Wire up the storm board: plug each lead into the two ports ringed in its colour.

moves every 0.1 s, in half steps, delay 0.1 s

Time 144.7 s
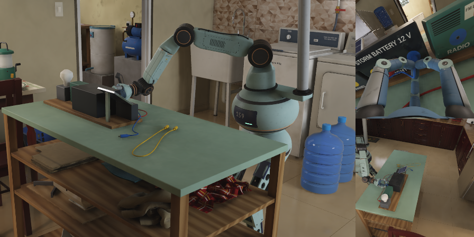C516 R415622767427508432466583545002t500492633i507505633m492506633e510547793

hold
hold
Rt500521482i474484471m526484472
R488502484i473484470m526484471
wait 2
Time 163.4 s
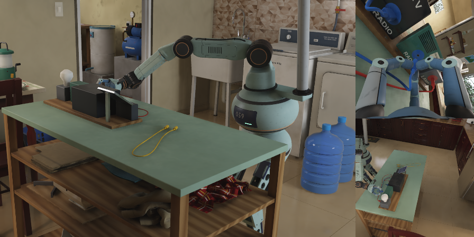C516 R400622789430514430433451556008t500488631i510506629m489507631e511563806

Rt500509495i492495495m512492492
hold
hold
Rm512492491
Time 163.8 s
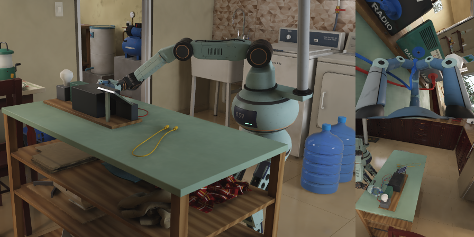C516 R400623789430514430434451557008t500489632i510506630m489507632e511566807

hold
hold
R495498494t500513491i487493490m516489486
R488498489500498500500i486492489m517489485
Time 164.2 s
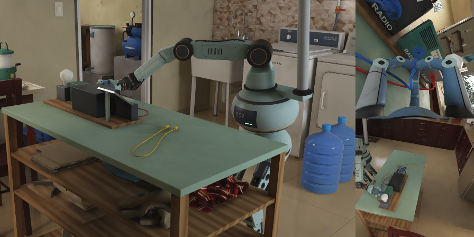C516 R399623789430514430434451557008t500489632i510506630m490507632e511566807

R482498486499498501500t500514491
R480496483497498503500m518488485
R483494483
R487498488
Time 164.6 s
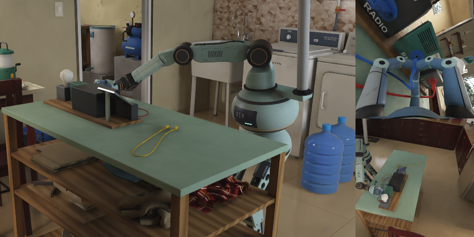C516 R396623786431512429434451556008t500489632i510506630m490508632e511572806

R489500491
R492500494t500515489i484491487m519487483
R495500494t500517487i482490485m521486480
Rt500518485i480489482m523485477
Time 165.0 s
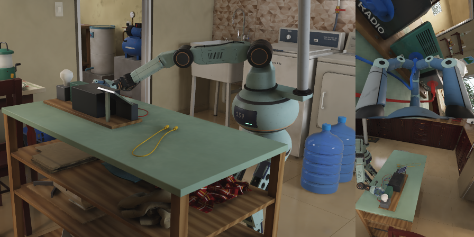C516 R394622785431512429434451556008t500489632i510506630m490508632e511575805

Rt500519485i479488481m524484476
hold
hold
R500500500
R505500506
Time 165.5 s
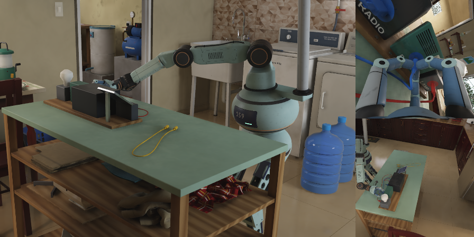C516 R394622785431512429434451556008t500489632i510506630m490508632e511575805

R515502516t500518486i481489483m523485478
R523504523t500515489i485491488m519487483
R520504520t500514489m518488484
R512502513
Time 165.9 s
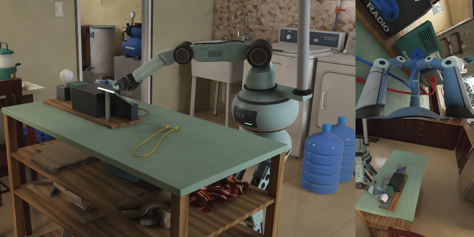C516 R398623788431512429434450556008t500489633i510506630m490508633e511571807

R505504506
hold
hold
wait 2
R498498494501500499500
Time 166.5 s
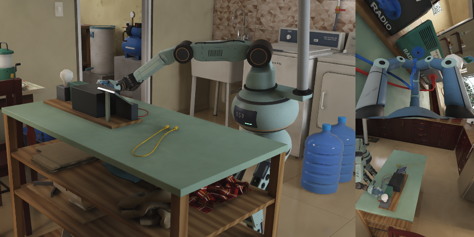C516 R399623789431512429434450556008t500489633i510506630m490508633e511570808

R494496490501502499500
R490494485501504499500
R484492482503504497500
R485494484
